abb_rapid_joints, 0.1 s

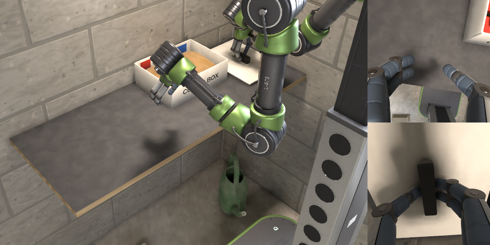R joints 4 24 68 -40 -89 -94, 612 -326 39, 0 0 -100, 1 100 0, 19, tips 0 -18 146, 12 17 147, -12 17 147. L joints 17 -10 130 45 -103 87, 450 245 172, 37 4 -93, 10 -100 0, 46, tips 0 32 145, 12 -31 147, -12 -31 147. Torso joints 694. Base. Camera -482 1003 1025, 58 -52 -63, -66 -75 1
T_ROB_R: MoveAbsJ [3.7,24.0,68.0,-39.9,-89.1,-93.6], vmax, fine, tool0;
T_ROB_R: g_MoveTo 18.6;
T_ROB_R: Set_thumb [0.0,-18.4,145.9];
T_ROB_R: Set_index [11.5,17.3,146.8];
T_ROB_R: Set_middle [-11.5,17.3,146.8];
T_ROB_L: MoveAbsJ [17.3,-9.6,129.8,44.8,-103.1,87.5], vmax, fine, tool0;
T_ROB_L: g_MoveTo 45.9;
T_ROB_L: Set_thumb [0.0,32.0,145.4];
T_ROB_L: Set_index [11.5,-30.7,147.0];
T_ROB_L: Set_middle [-11.5,-31.2,147.0];
Set_torso [694.4];
Set_base [0.0,0.0,0.0];

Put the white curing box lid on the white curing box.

T_ROB_R: MoveAbsJ [3.7,23.8,68.4,-39.9,-89.3,-93.8], vmax, fine, tool0;
T_ROB_R: g_MoveTo 1.8;
T_ROB_R: Set_thumb [0.0,2.6,134.9];
T_ROB_R: Set_index [11.5,2.3,139.8];
T_ROB_R: Set_middle [-11.5,2.3,139.8];
T_ROB_L: g_MoveTo 46.0;
T_ROB_L: Set_thumb [0.0,32.1,145.3];
T_ROB_L: Set_index [11.5,-30.8,146.9];
T_ROB_L: Set_middle [-11.5,-31.3,147.0];
Set_base [0.0,0.1,0.0];
